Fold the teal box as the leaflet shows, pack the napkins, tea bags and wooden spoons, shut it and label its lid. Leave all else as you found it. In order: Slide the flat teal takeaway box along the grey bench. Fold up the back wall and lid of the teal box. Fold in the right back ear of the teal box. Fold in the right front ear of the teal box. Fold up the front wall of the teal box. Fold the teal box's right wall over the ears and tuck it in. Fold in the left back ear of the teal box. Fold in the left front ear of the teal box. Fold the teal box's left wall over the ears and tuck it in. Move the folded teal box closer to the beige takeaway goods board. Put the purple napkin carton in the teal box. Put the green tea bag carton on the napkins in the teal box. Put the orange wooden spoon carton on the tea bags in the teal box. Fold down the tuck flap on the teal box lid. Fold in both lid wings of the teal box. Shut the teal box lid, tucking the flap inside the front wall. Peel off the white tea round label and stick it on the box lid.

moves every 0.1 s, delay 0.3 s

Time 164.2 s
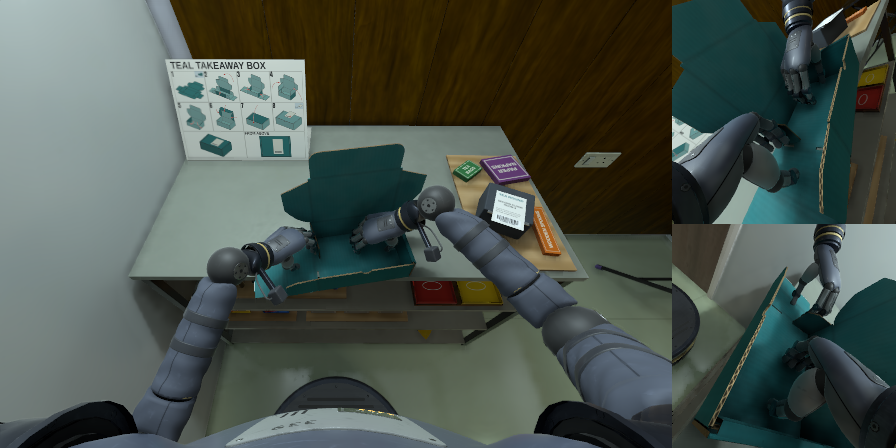C554 R527653343499599513400499496061t514509624i519587625m504584625r487585622l473587609e597610278 L481649335519596521436529429041t515481625i521426626m504426625r487425622l472423609e430629237 E500554

L470487473496510504500e467487489
L472486467497510503500e469486482
L475487464497510503500e469484478
L486494460498508502500e477485471
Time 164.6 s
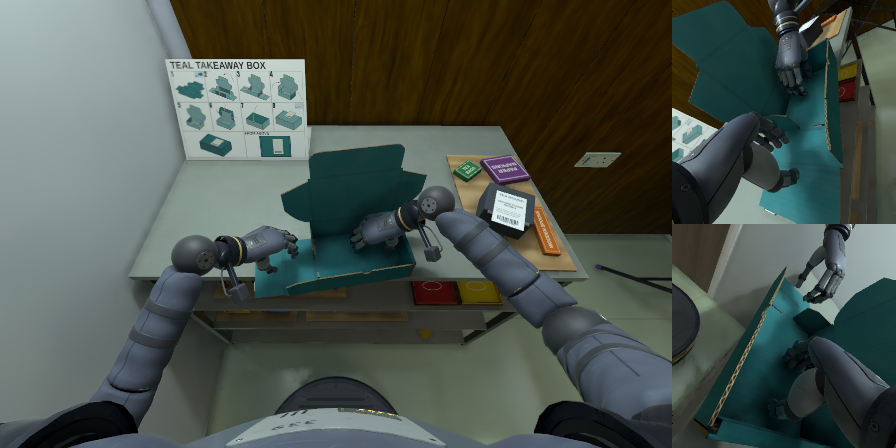C554 R527653343499599513400499496061t515509624i519587625m504584625r487585622l473587609e597610278 L469644328515598513424520438041t515481625i521426626m504426625r487425622l472423609e416625240 E500554

L499500457498507502500e487488465
L511506457499506501500e496491464
L517509460499505500500e502493466
L515508469499503500500
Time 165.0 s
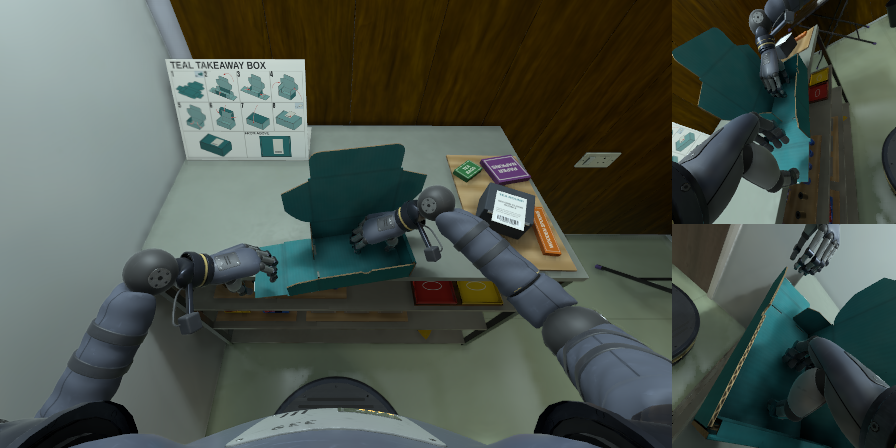C554 R527653343499599513400499496061t515509624i519586625m504584625r487585622l473587609e597610278 L460639311513599508416515448041t515481625i521426626m504426625r487425622l472423609e404618230 E500554

L511505480499502500500
L506503491
L502502499
hold
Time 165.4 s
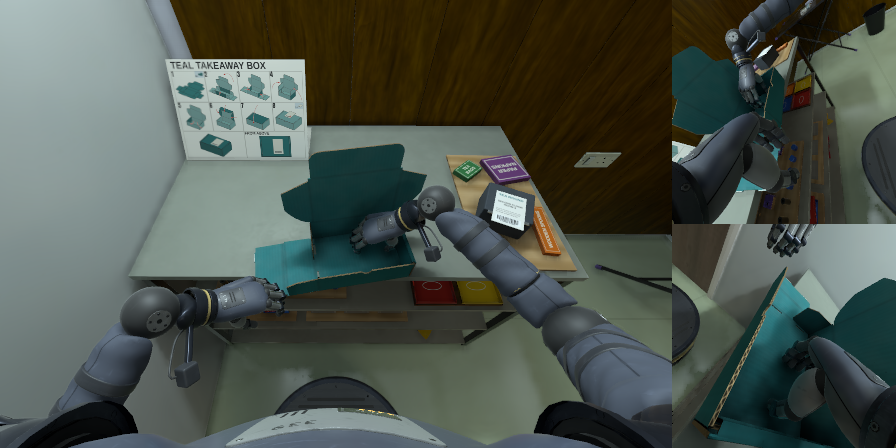C554 R527653344499599513400499496061t514509624i519587625m504584625r487585622l473587609e597610278 L466642295512599507413514453041t515481625i521426626m504426625r487425622l472423609e403615215 E500554

hold
L507506504500501500500
L514513506500503500500
L518516509500503501500
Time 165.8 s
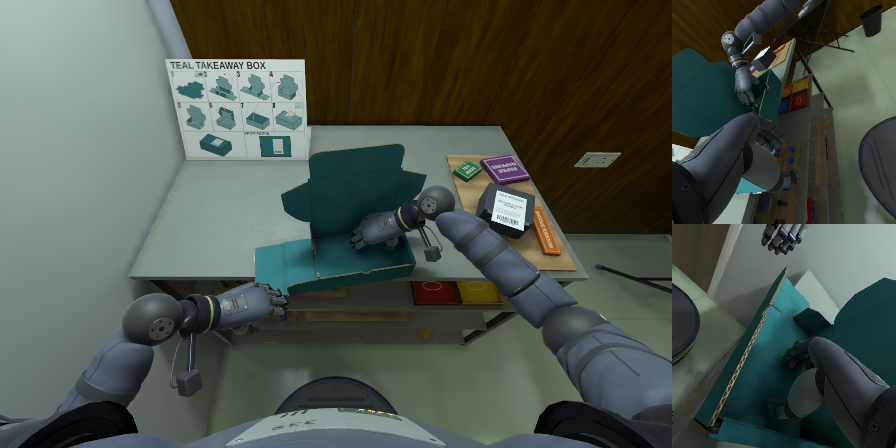C554 R527653343499599513400499496061t514509624i519587625m504584625r487585622l473587609e597610278 L467643293513599506412514454041t515481625i521426626m504426625r487425622l472423609e403614213 E500554

L518517513499503502500
L512512522498502503500
L505506529498502504500e511513535
L500503532498503504500e508509536
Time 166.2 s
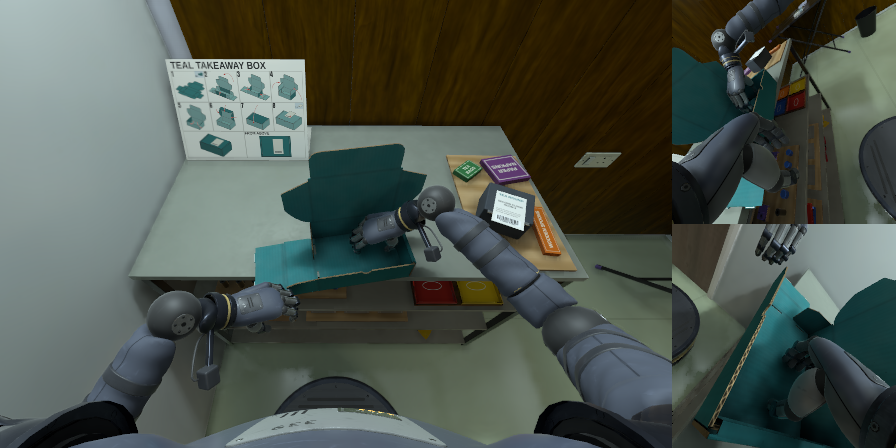C554 R527653343499599513400499496061t514509624i519587625m504584625r487585622l473587609e597610278 L473648296512599506411513457041t515481625i521426626m504426625r487425622l472423609e407618216 E500554

L498502532499504502500e504505535
L497502532500506501500e501502535
L498501532500507500500e501501535
L503500532499508500500e505500536
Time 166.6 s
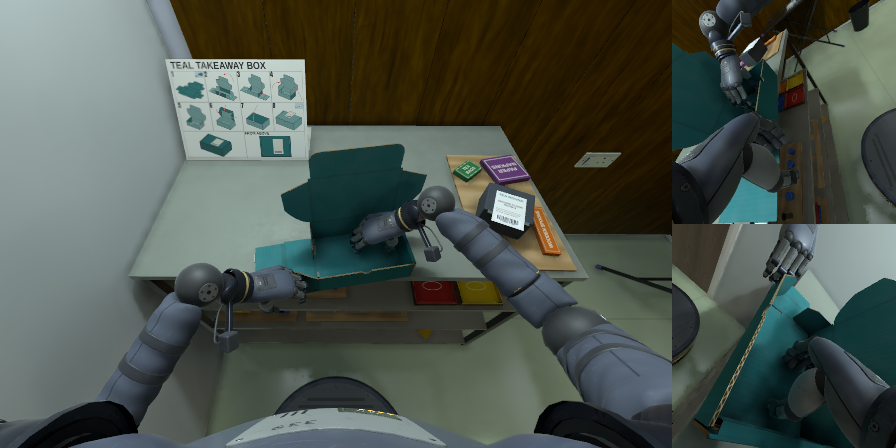C554 R527653343499599513400499496061t514509624i519587625m504584625r487585622l473587609e597610278 L474651307507600503408507461041t515481625i521426626m504426625r487425622l473423609e411623230 E500554

L508501530499509500500r500499500
L513501525500508499500
L515501520500508498500
L516501517500508498500
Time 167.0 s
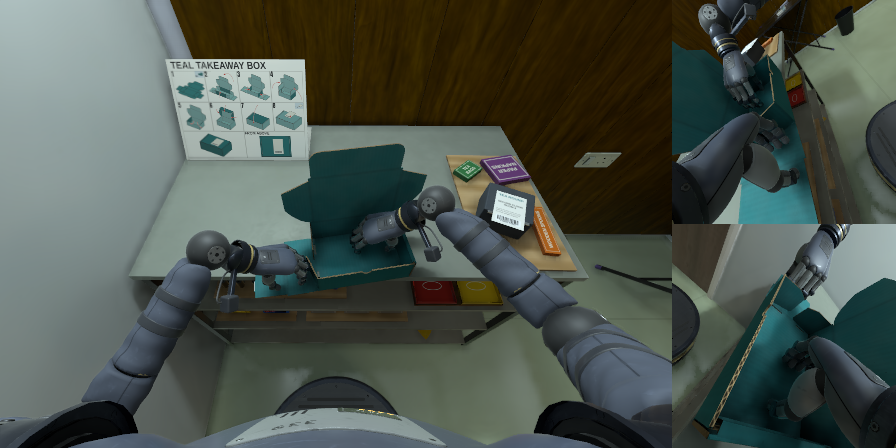C554 R527653343499599513400499496061t514509624i519587625m504584625r487585622l473587609e597610278 L475651320507600502404507472040t515481625i521426626m504426625r487425622l473423609e413623246 E500554

L517501516500508497500
L519501513498509497500
L520501509496509496500
L521501505495508496500
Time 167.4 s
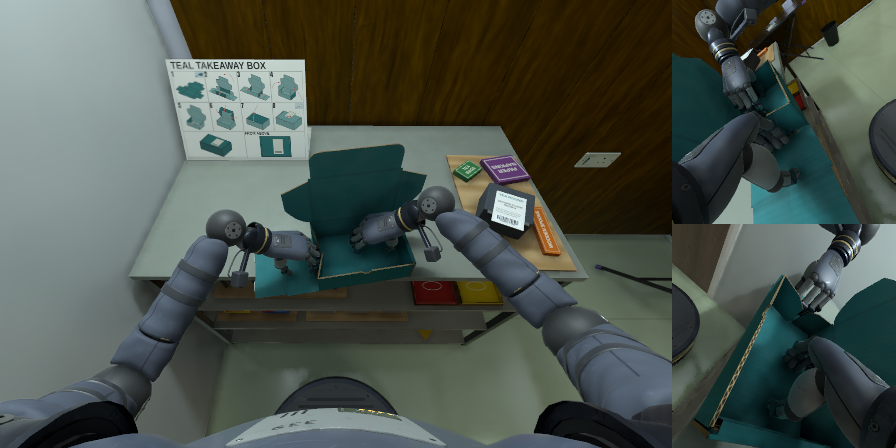C554 R527653343499599513400499496061t514509624i519587625m504584625r487585622l473587609e597610278 L481651329510600501402510484040t515481625i521426626m504426625r488425622l473423609e417623259 E500554

L521501500495508496500
L519501495494506497500
L515501490494504498500i501499500
L511501486494502499500i501499499
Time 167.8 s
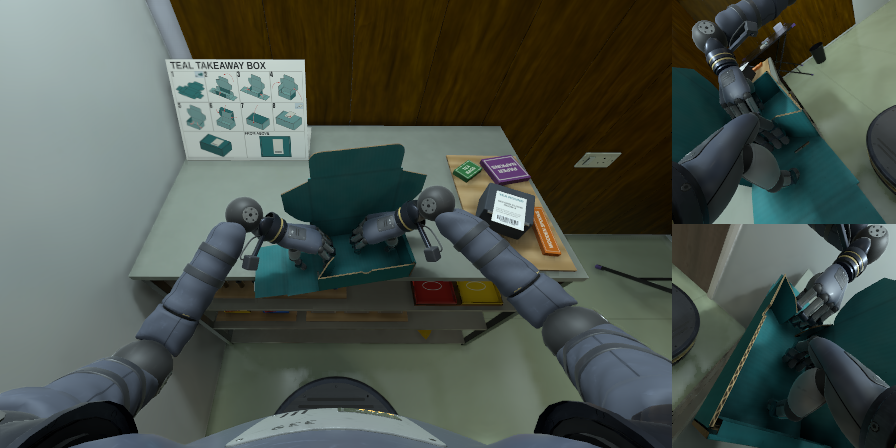C554 R527653343499599513400499496061t514509624i519587625m504584625r487585622l473587609e597610278 L490651331515599493401515497040t515481625i521426626m504426625r488425622l473423609e423622268 E500554

L506501487495500500500t500503500i501494499m500496500r500496500l500496500
L501498497499499501500t500513499i500485499m500488500r500488500l500488500
L495495507504496501500t500518499i500480499m500486500r500486500l500486499
L488489514508493500500t500512500i500483499
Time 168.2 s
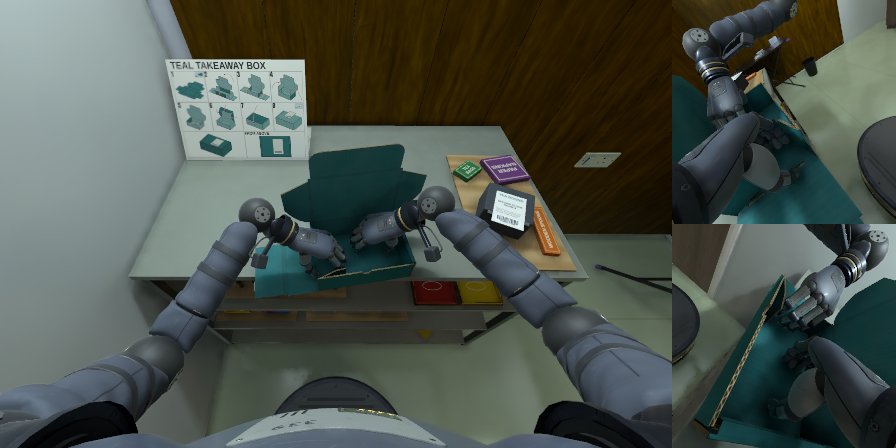C554 R527653343499599513400499496061t514509624i519587625m504584625r487585622l473587609e597610278 L496651326517597484402518500041t515481625i521426625m504425625r488425622l473423609e427622270 E500554

L482483515510490500500t500504500i500489499
L477479509508489499500e485502484
L474477501506489496500i500502501
L472479494505488493500t500499500i500507501
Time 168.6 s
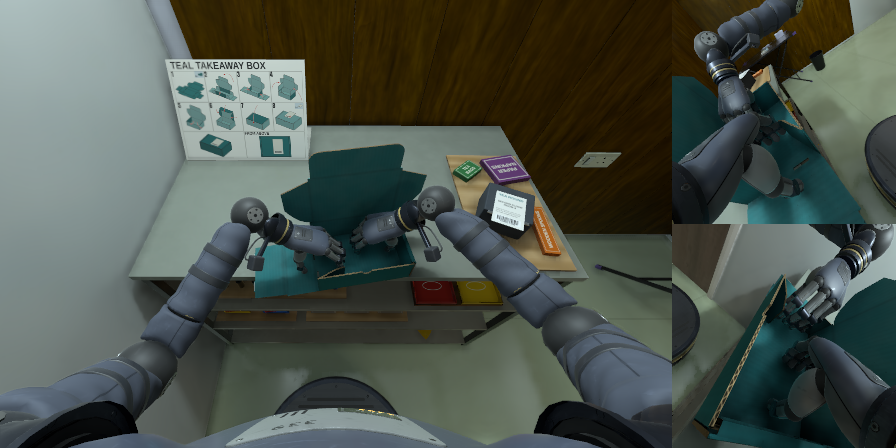C554 R527653343499599513400499496061t514509624i519587625m504584625r487585622l473587609e597610278 L492648329518598493402517494074t515497624i521405624m504411625r488411622l472408608e425622268 E500554

L470482489503486492500i500507501
L468485487502486491500
L468489485503486491500i500502500
L469500479503486492500e493499442
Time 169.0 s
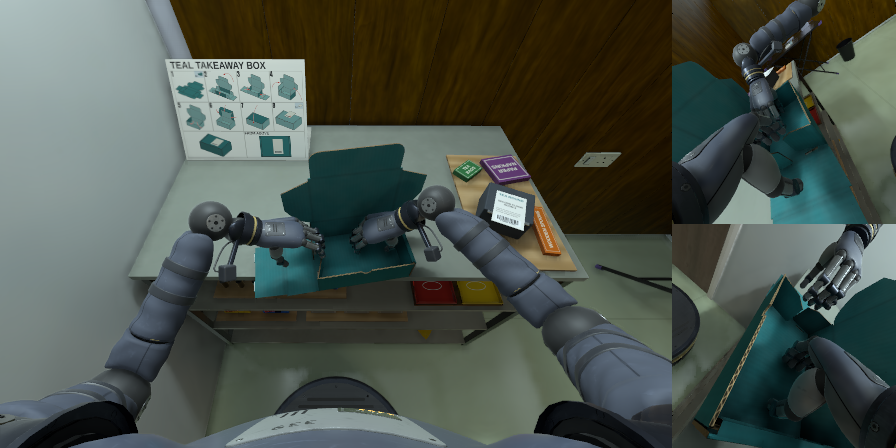C554 R527653343499599513400499496061t514509624i519587625m504584625r487585622l473587609e597610278 L481638328525597506406526478072t515496624i521407625m504411625r488410622l473408608e417623258 E500554

L470511472503487492500e500497433
L471519467503488493500e505492429
L471522465503488495500
L471524464503488495500
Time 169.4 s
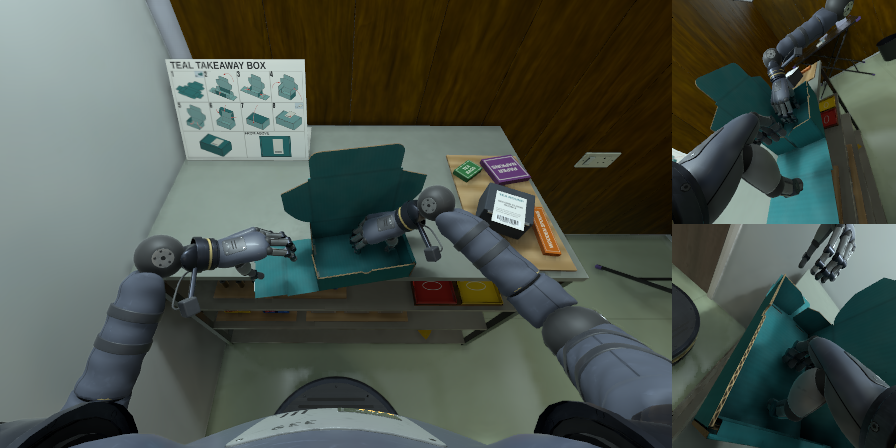C554 R527653343499599513400499496061t515509624i519587625m504584625r487585622l473587609e597610278 L467635320535592517417539460070t515496624i521410625m504411625r488410622l473408608e411623236 E500554

L472526465504488494500
L474530468504490494500
L477535474503494494500e524492472
L484540485503500494500
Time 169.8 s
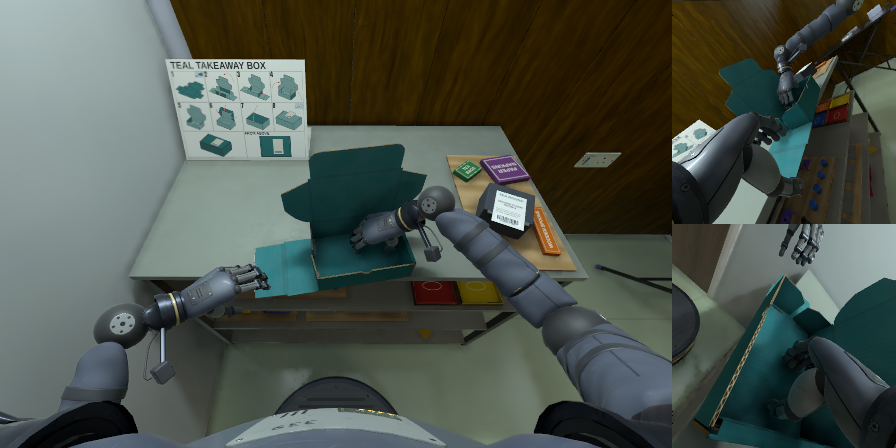C554 R527653344499599513400499496061t514509624i519587625m504584625r487585622l473587609e597610278 L454644304539587530430549448070t515496624i521411625m504411625r488410622l473408608e414617205 E500554

L490544495504504495500
L493546502504507495500
L495545504504509495500
L496536504503507496500
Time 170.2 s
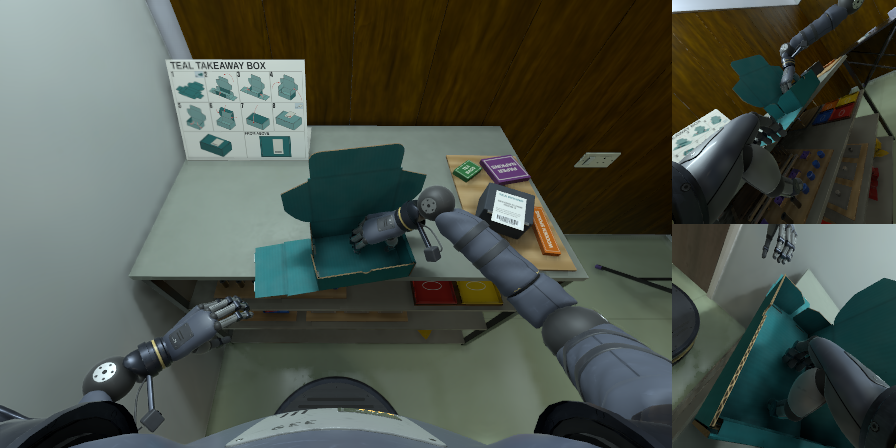C554 R527653344499599513400499496061t514509624i519587625m504584625r487585622l473587609e597610278 L445659295546581537438559448070t515496624i521411625m504411625r488410622l473408608e424614193 E500554

L498525503502505497500
L500513501
L500504501
hold
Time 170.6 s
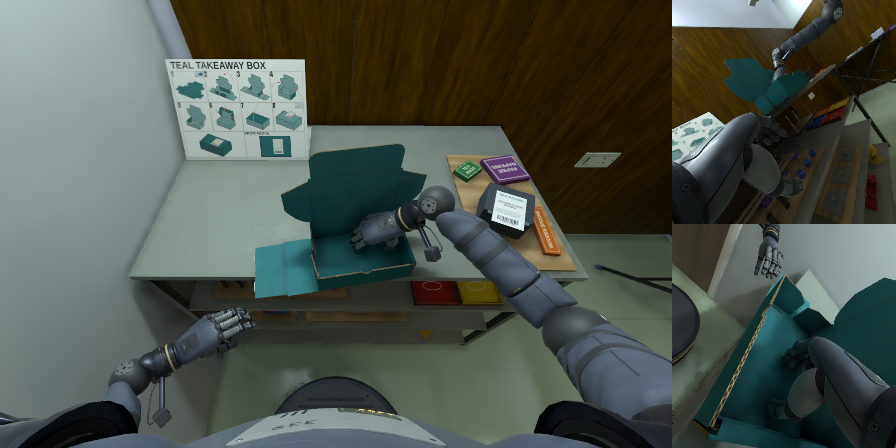C554 R527653343499599513400499496061t514509624i519587625m504584625r487585622l473587609e597610278 L444676295555575537438567458070t515496624i521411625m504411625r488410622l473408608e424620205 E500554

hold
hold
L506504507500500500500
L513508514501500499500
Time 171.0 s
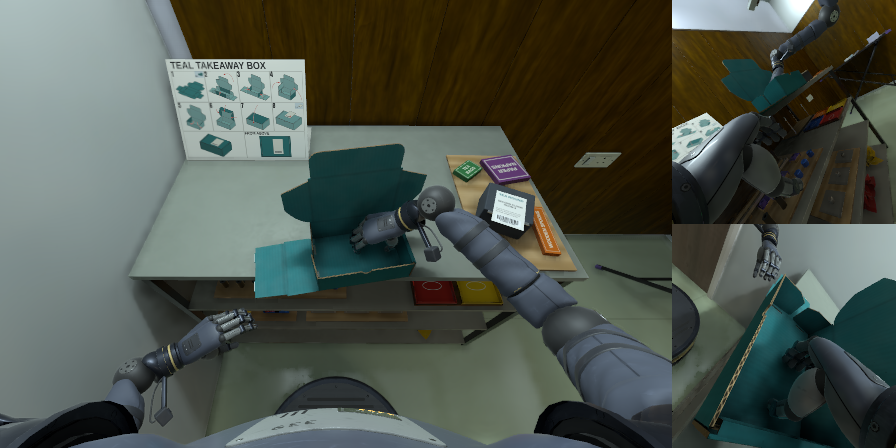C554 R527653344499599513400499496061t514509624i519587625m504584625r487585622l473587609e597610278 L444678295556574537438567459070t515496624i521411625m504411625r488410622l473408608e423622208 E500554

L520511520501500498500
L524512522501500498500
L524510524501500498500e508508520
L523505523501500498500e500505517
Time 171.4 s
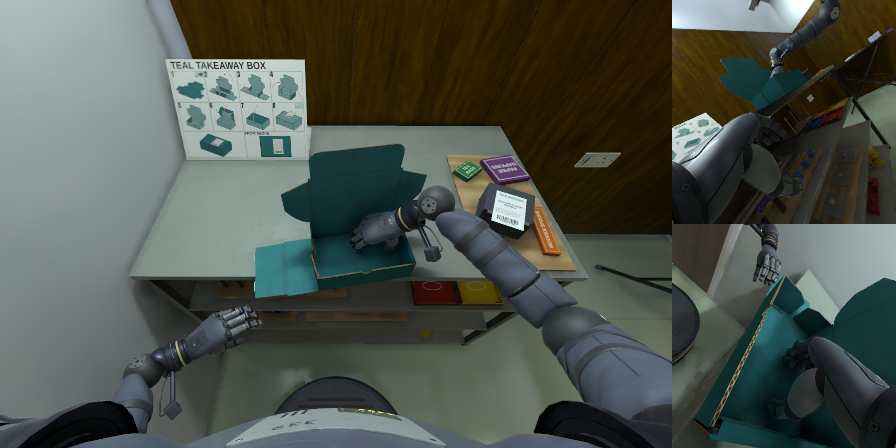C554 R527653344499599513400499496061t514509624i519587625m504584625r487585622l473587609e597610278 L447680299557573537439568460070t515496624i521411625m504411625r488410622l473408608e425623210 E500554

L515489517e495500504
L507473510
L504466504
L502464502
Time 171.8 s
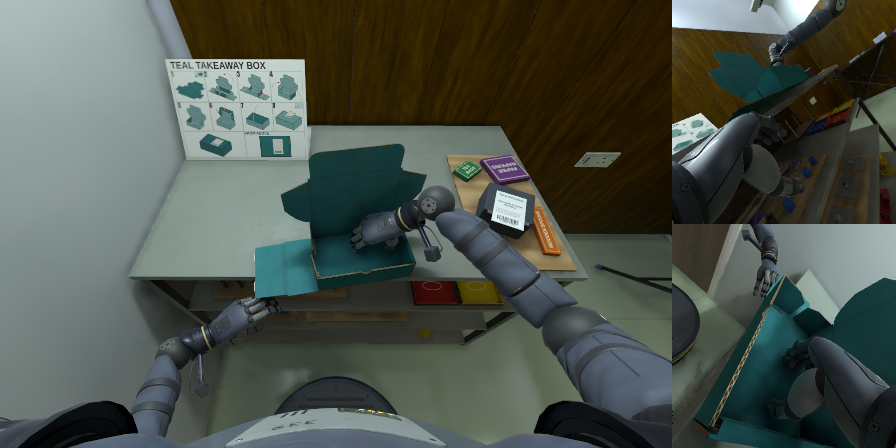C554 R527653343499599513400499496061t514509624i519587625m504584625r487585622l473587609e597610278 L457683309560571538441571461070t515496624i521411625m504411625r488410622l473408608e427626219 E500554

L503465501500499500500
L506466500500497500500
L512467497500495499500
L517469496500494499500m500499500
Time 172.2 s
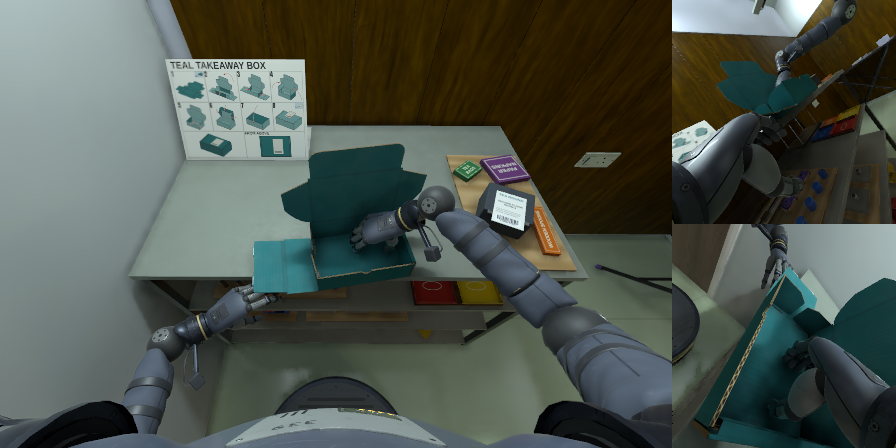C554 R527653344499599513400499496061t514509624i519587625m504584625r487585622l473587609e597610278 L459667310559571539441570461070t515496624i521411625m504411625r488410622l473408608e425624214 E500554

L517470500500497500500
L514469506500503501500m500498500
L511470514499510501500
L509472519499515501500
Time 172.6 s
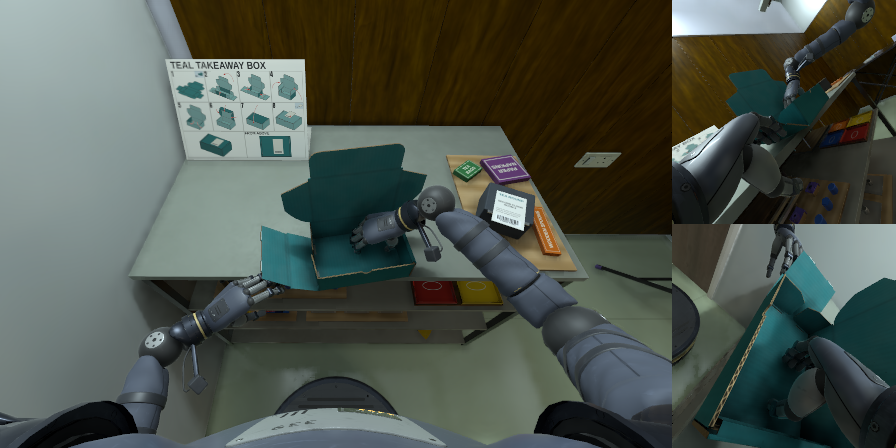C554 R527653344499599513400499496061t514509624i519587625m504584625r487585622l473587609e597610278 L464653309556571542444571457070t515496624i521411625m504411625r488410622l473408608e426621205 E500554

L510475523499517501500
L512477525499518501500
L514481526499517502500
L515485526500516502500i500500501
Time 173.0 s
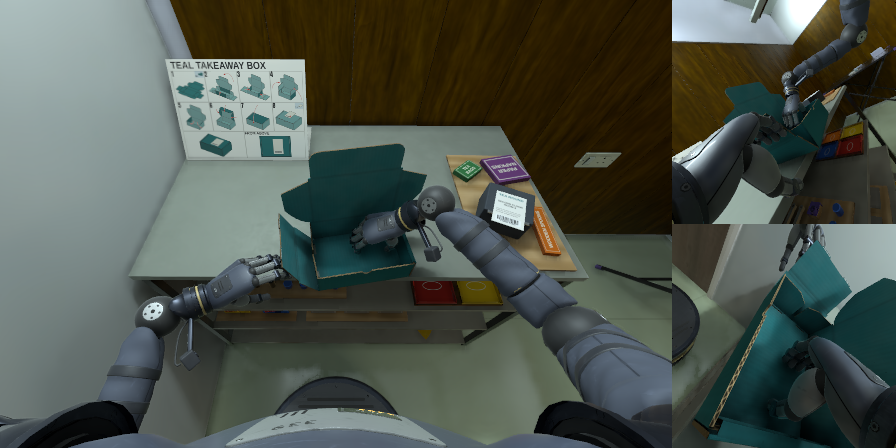C554 R527653343499599513400499496061t514509624i519587625m504584625r487585622l473587609e597610278 L469640314561572532436569466070t515496624i521411625m504411625r488410622l473408608e419622213 E500554

L513490521500513501500i500499501
L510494515499509500500
L506497508499504500500m500501500
L502500503500501500500
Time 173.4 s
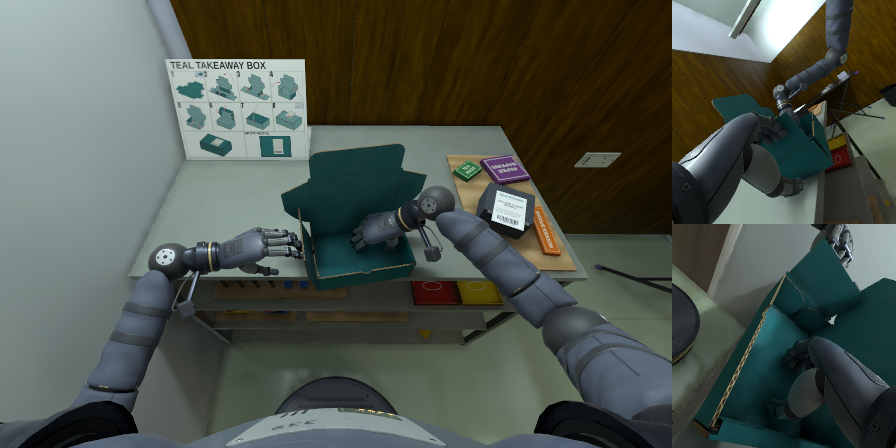C554 R527653343499599513400499496061t514509624i519587625m504584625r487585622l473587609e597610278 L475632324565574516428567483070t515496624i521412625m504410625r488410622l473408608e412623237 E500554

hold
L501501501
Li500498499
hold
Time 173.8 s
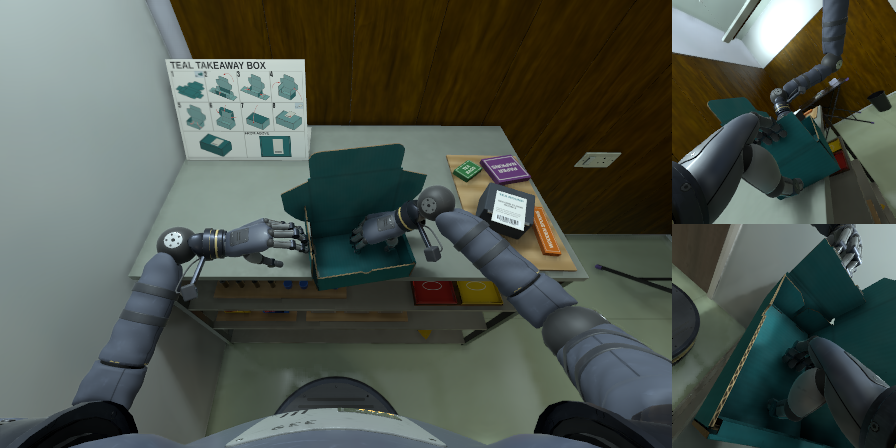C554 R527653343499599513400499496061t514509624i519587625m504584625r487585622l473587609e597610278 L477631326566574511427567487070t515496624i521411626m504411625r488410622l473408608e412623246 E500554

L502500504t500499500i500500499m500501500r500501500l500501500
L505499509
L510502511t500496500i500502500r500502500l500502501
L517509509t500498500m500501500
L521510506t500497500i500503500r500502500
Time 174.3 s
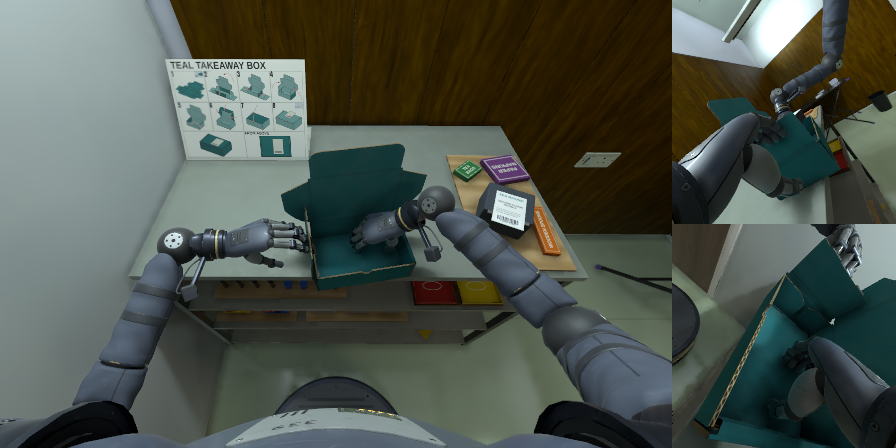C554 R527653344499599513400499496061t514509624i519587625m504584625r487585622l473587609e597610278 L477631326566574511427567487069t515496624i521411625m504411625r488410622l473409608e412623246 E500554

L522505505t500499500i500501500m500502500
L523503505500500501500t500497500i500502500m500501500r500502500l500502500
L524502505500500502500t500499500m500501500r500502500l499500500
L521505505499500506500i500500501m500501501r500502500l500502500
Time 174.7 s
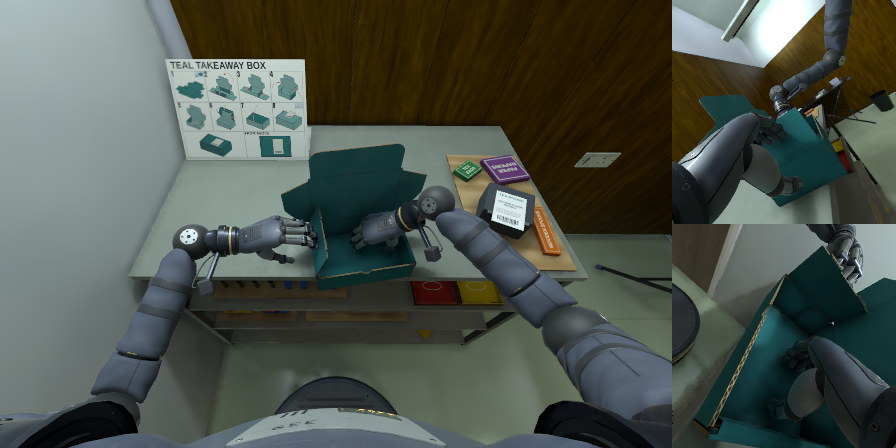C554 R527653343499599513400499496061t514509624i519587625m504584625r487585622l473587609e597610278 L484633330566574511427567487065t515493624i521414625m504413625r488412622l473410609e416624249 E500554

L514509503497500513500m500500501l500501500
L507510503497500515500t500499500
L503508503498500513500
L503507502498500511500r500501500l500501500
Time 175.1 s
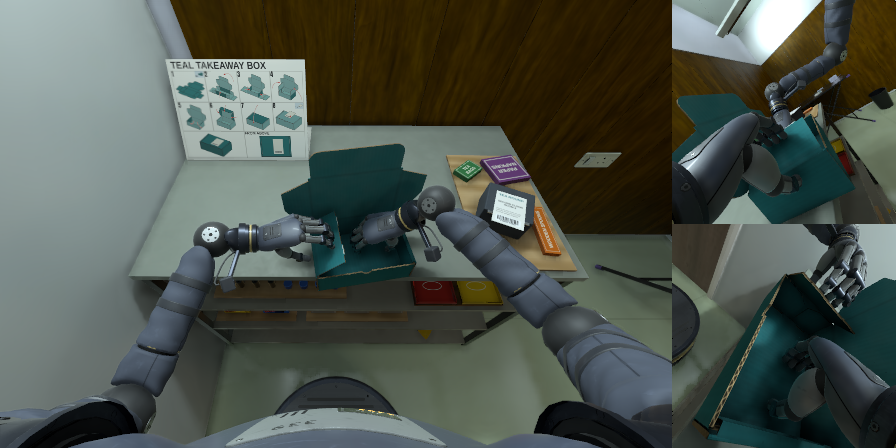C554 R527653344499599513400499496061t514509624i519587625m504584625r487585622l473587609e597610278 L493634331563577511425564487060t515491624i521416625m504417625r488414622l472412609e420625253 E500554

L503506502498500511500
L504507502498500512500t500497500r500503500l500502500
L504510502497500515500t500490500i500504500m500503500r500502500
L503512502497500517500t501479498i500510499m500506499r500504500l500504500
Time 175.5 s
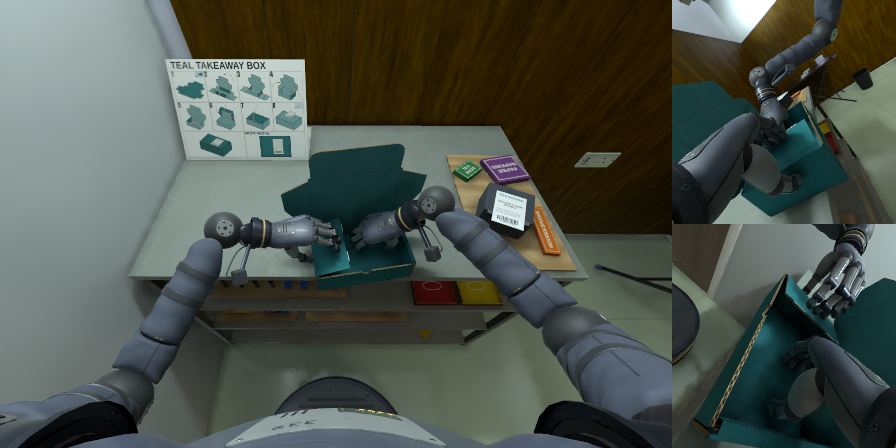C554 R527653344499599513400499496061t514509624i519587625m504584625r487585622l473587609e597610278 L494638331547588508413548485060t515491624i521416626m504416625r488415622l473413609e418623258 E500554

L502511502497500517500t502471494i500515498m500509498r500504500
L502509502497500514500t501480497i500509499m500506499
L503508501498500509500t501479495i500511498m500509499r500507500l500506500
L504507501499500506500t500480495i499511498m500508499l500507500
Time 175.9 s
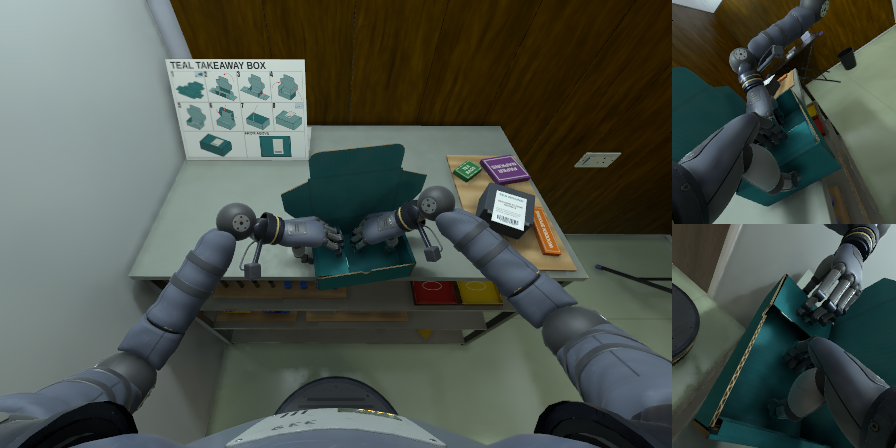C554 R527653344499599513400499496061t514509624i519587625m504584625r487585622l473587609e597610278 L494641331527596505405527484051t516484624i521419626m504417625r488418622l473416609e418621264 E500554

L503508501499500505500i499511498m500508499r500506500l500506500
L503508501498501504500t501483497i500506500m500504500
L503508502498501504500t501488498i500503500m500501500
L503508502499500504500t501485497i500504499m500501500
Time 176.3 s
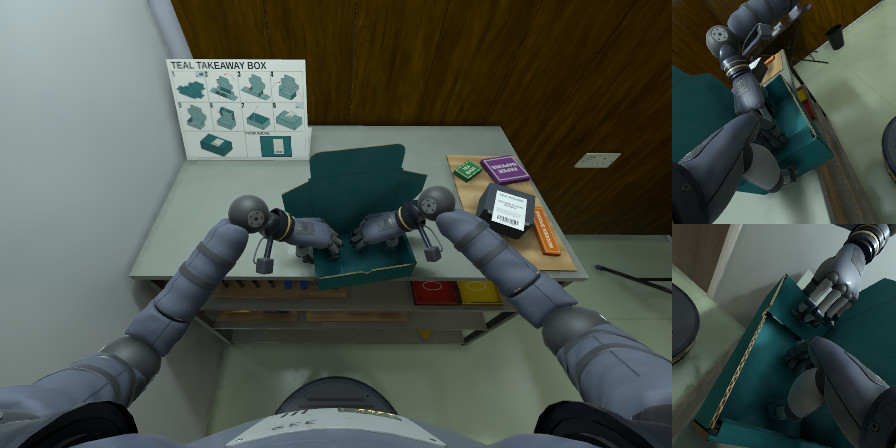C554 R527653344499599513400499496061t514509624i519586625m504584625r487585622l473587609e597610278 L493644332510599502402510483034t516476623i521428624m504426624r488425622l473423609e419620270 E500554

L503509501499500504500t500487497i500503499m500500501
L502508501499500503500t501478493i500507498m500502499
L501507501t502477492m500503499
L500506501t502473491i500511498m500507499r500504500l499505500
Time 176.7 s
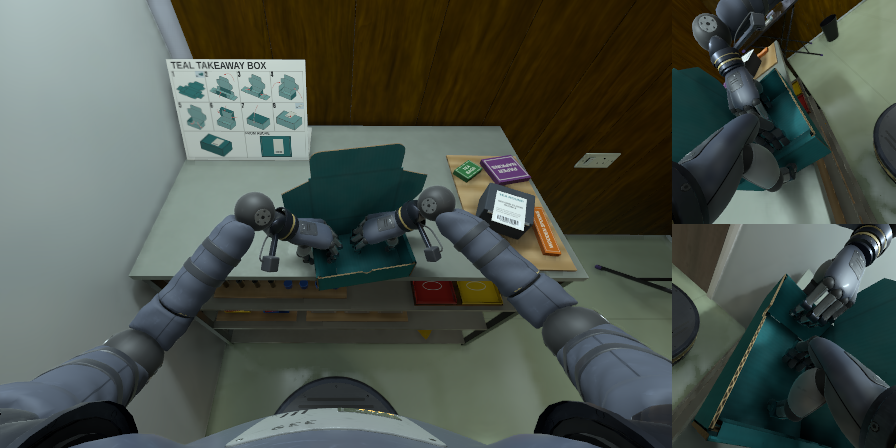C554 R527653344499599513400499496061t514509624i519586625m504584625r487585622l473587609e597610278 L493645332503600501402503483028t516473623i521431624m504430624r488428622l473426609e420619272 E500554

L501506501499501499500t502475491i500511497m500507499r500505500
L501505501t502476491i499513497m500506499r500505500l500505500
L501506500t503474490i499515496m500507498r500504500l500504500
L500506500t503474490m501508498
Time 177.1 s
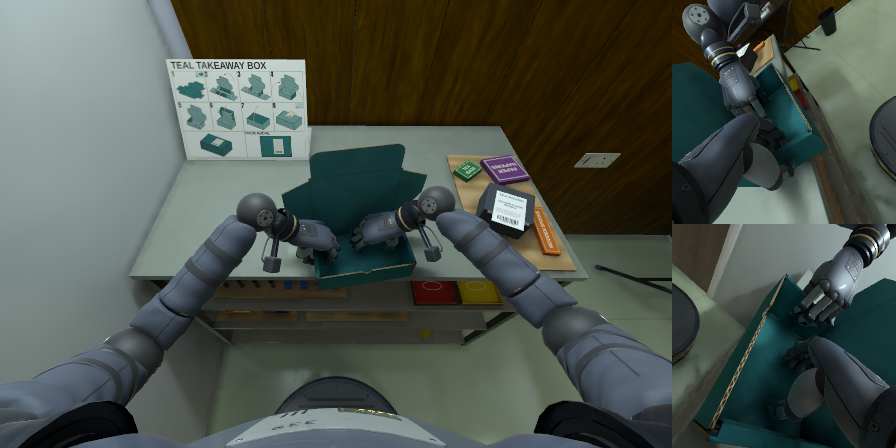C554 R527653344499599514400499496061t514508624i519586625m504584625r487585622l473587609e598610278 L491646331499600501402499482018t516467621i521435623m504433623r488429622l473427609e419619272 E500554

L498507500t503472488i500517494m501509497r500506498l500503500
Li500518494m501510497
Lt503472487i499519493m500511496r500506498
hold
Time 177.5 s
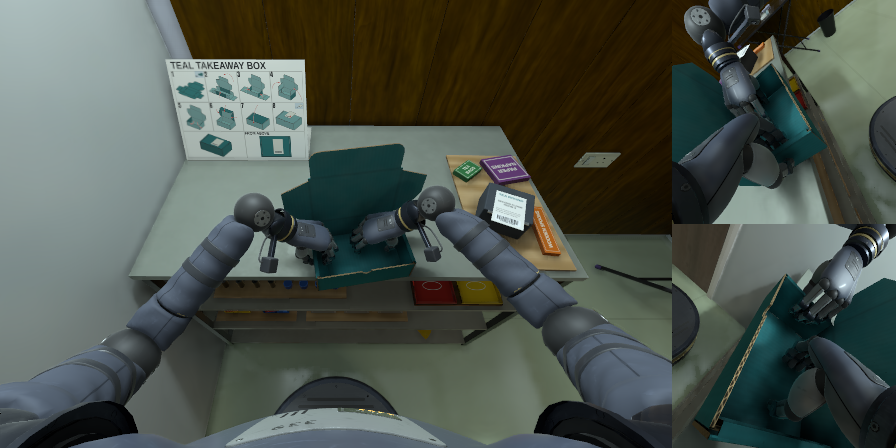C554 R527653344499599513400499496061t514509624i519587625m504584625r487585622l473587609e597610278 L490646331500600501401500483016t515465622i521434624m504433624r488433622l472433609e418619272 E500554

hold
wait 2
L499507501
hold
hold
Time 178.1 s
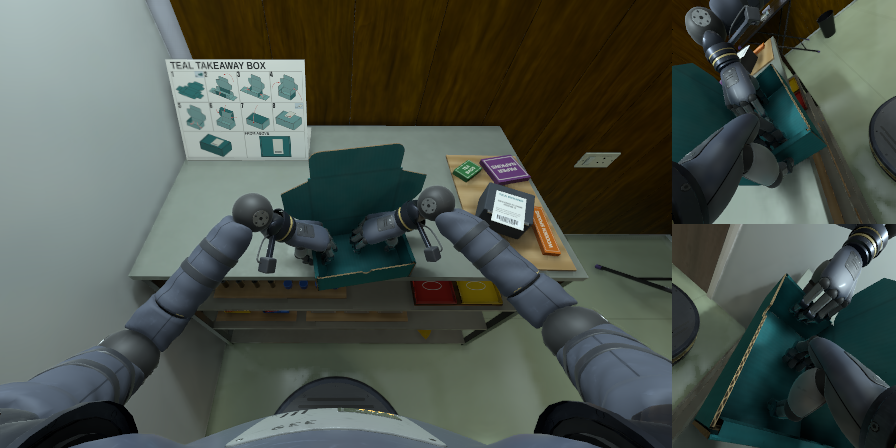C554 R527653344499599514400499496061t514509624i519587625m504584625r487585622l473587609e597610278 L490646331500600501401500483015t515464622i520435624m504434624r487435621l473435609e418619271 E500554

L499505501500500497500
L498503501500500495500m501511495
L498501501500499494500
L499499501501499493500
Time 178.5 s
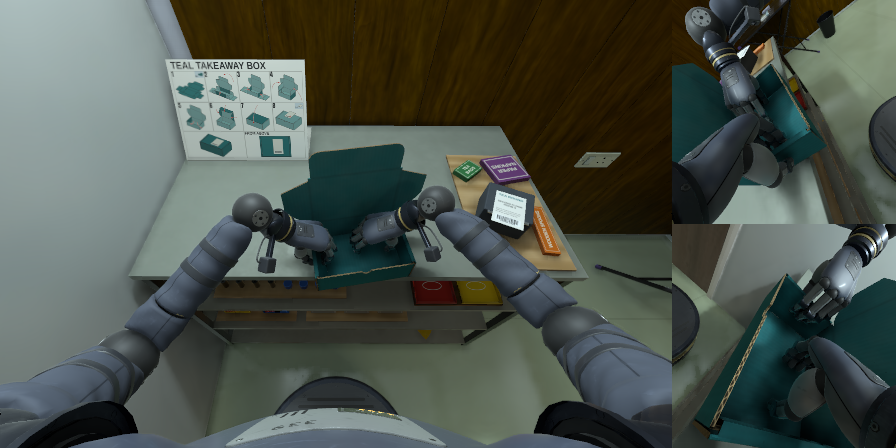C554 R527653344499599513400499496061t514509624i519587625m504584625r487585622l473587609e597610278 L490646331501600501401501483015t515464622i520435624m504434624r487435621l473435609e418619271 E500554

L500498501501500495500t503473488i500520493m500513495r501506498l500502500
Li500518494r501505498
Lt503476489m500510496r500503500l500503500
Lt504475488i500516494m501510496r500502500l500503500
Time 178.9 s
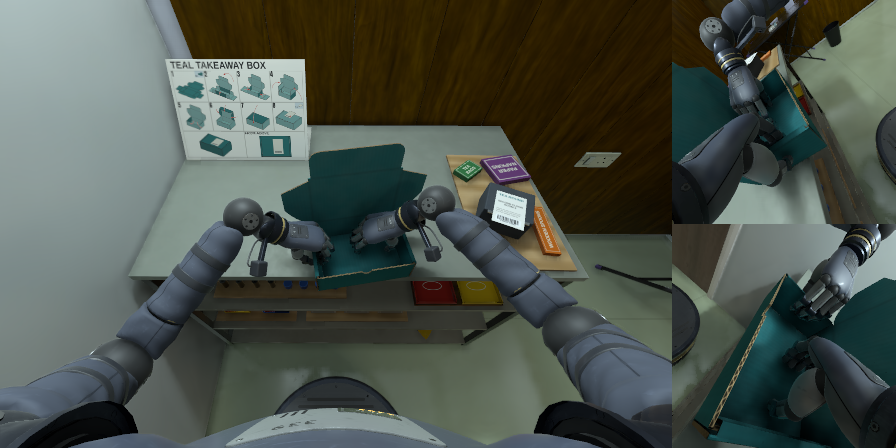C554 R527653343499599513400499496061t514509624i519586625m504584625r487585622l473587609e597610278 L489646330509600502402509483007t515460620i520439623m505438623r487437621l473435609e416619268 E500554

Lt504474488m501511496l500503500
Lt504473487i499517494r500503499l500503500
hold
Lm500511495r500504499l500503499
hold
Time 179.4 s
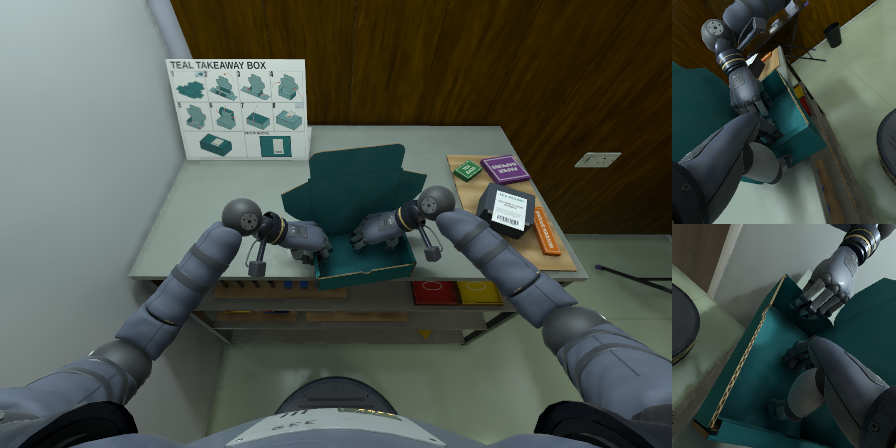C554 R527653343499599513400499496061t514509624i519586625m504584625r487585622l473587609e597610278 L489646331510600502402510483003t516459622i522441624m505441623r488439621l473439610e416619267 E500554

hold
Lt502478490i499511495m500509495l501502500
Lt501484494i499507497m500508496r500502499l501501500
L503500501500500502500t501488496i500505498m500506497r500501500
L503501501499500504500t501490497i500505498
L503502501499500506500t501492498i500504499m500505498
L502504501499500507500t501493498i500503499
L502504501498500507500t501493498i500502499m500504498l500501500
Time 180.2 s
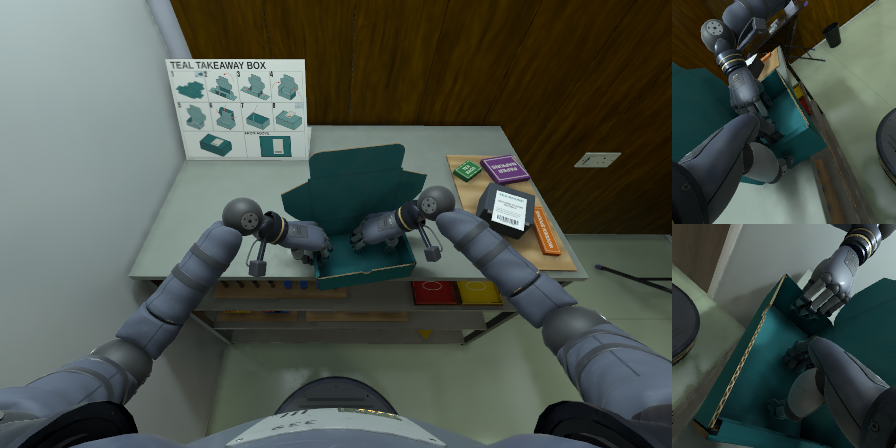C554 R527653343499599513400499496061t514509624i519586625m504584625r487585622l473587609e597610278 L489646331508600502402508483004t515461622i521442624m504441623r487440621l473440609e416619268 E500554

L501504501498500506500m500503498
L501504501499499504500t501494498i500501500
Lt501493498i500503500m500504499
hold
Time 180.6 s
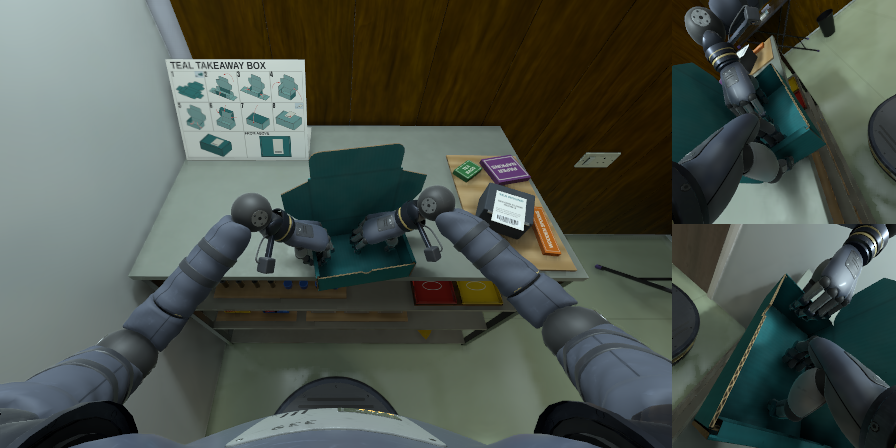C554 R527653344499599513400499496061t514509624i519586625m504584625r487585622l473587609e597610278 L489646331498600500401498483005t515462623i521441624m504442623r487441621l473441609e418618272 E500554

Li500502499
hold
L500504501
Lt501494499i500502500m500503499
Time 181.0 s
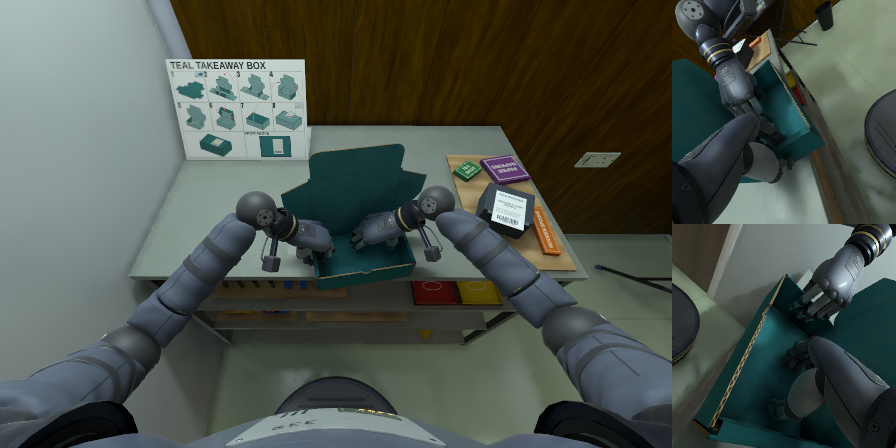C554 R527653344499599513400499496061t514509624i519587625m504584625r487585622l473587609e597610278 L489646331495600500402495482006t515462623i521441625m504442623r487441621l473441609e418618273 E500554

Lt500498500i500501500m500501500
Lt500501500i500499500m500499500r500499500l500499500
Lt500502500i500498500m500498500r500497500l500497500
Lt500503500i500496500m500496500r500496500l500496500
Lt500504500i500495500m500496500r500495500l500495500
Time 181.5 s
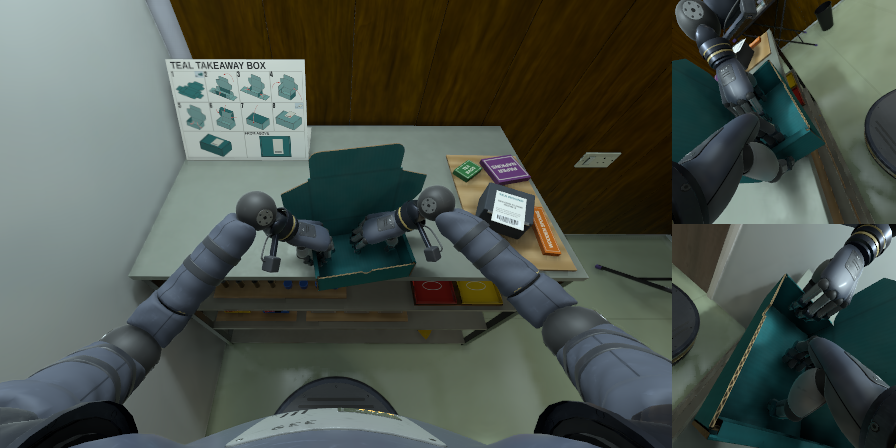C554 R527653344499599513400499496061t514509624i519587625m504584625r487585622l473587609e597610278 L489646331495600500402495482007t515463624i521441625m504441623r487441621l473441609e418618273 E500554

Lt500508500i500494500m500493501r500494500l500491500
Lt500508500r500495501l500492500
Li500497501
Lm500499501
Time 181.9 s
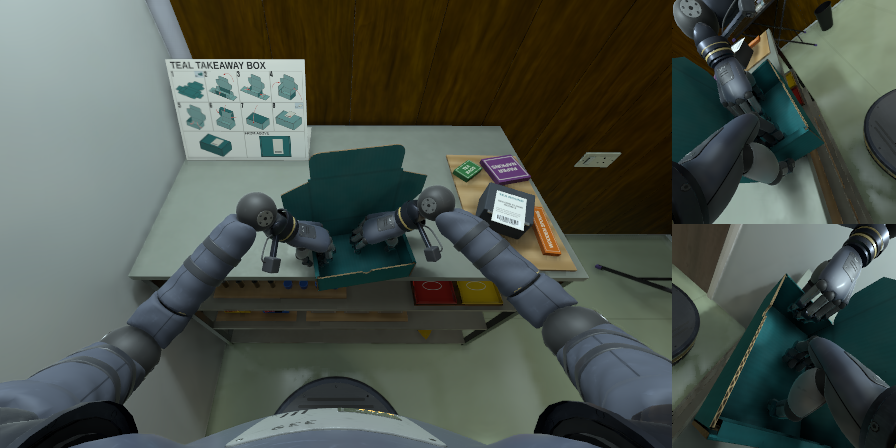C554 R527653343499599513400499496061t514509624i519587625m504584625r487585622l473587609e597610278 L489647330495600499402495482015t515467624i521436625m504437623r487436621l473436609e418618272 E500554

Lt500502501m500499501r500499500
Li500499500
hold
L500499502499500501500
L500497502499500502500
L501496502499499502500
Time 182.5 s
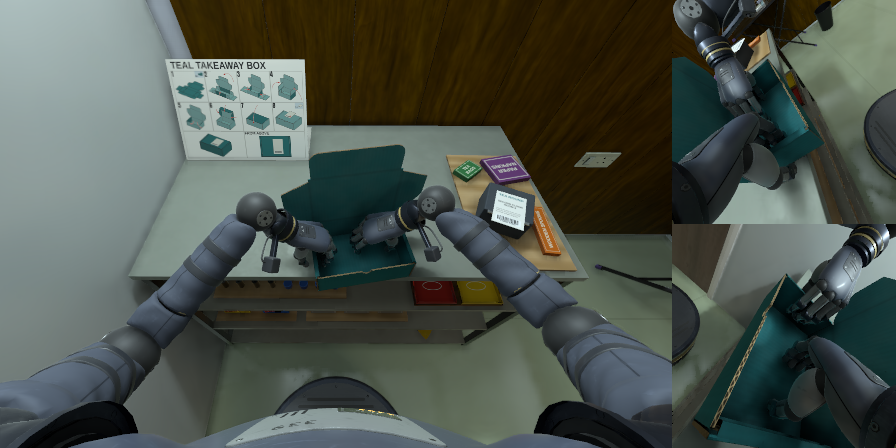C554 R527653343499599513400499496061t514509624i519587625m504584625r487585622l473587609e597610278 L489647330495600499402495482028t515475624i521432626m504432625r487431622l473429609e418618272 E500554

L501497502500499502500
L500498502
hold
hold
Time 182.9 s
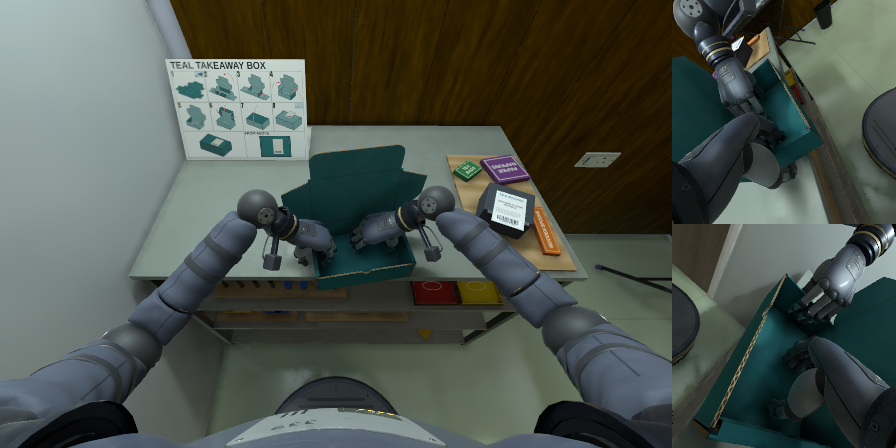C554 R527653343499599513400499496061t514509624i519587625m504584625r487585622l473587609e597610278 L489645330493600498402493482028t515475625i521431625m504432625r487431622l473429609e419617274 E500554

hold
L500492502
L500482502500499499500
L499474504500498499500
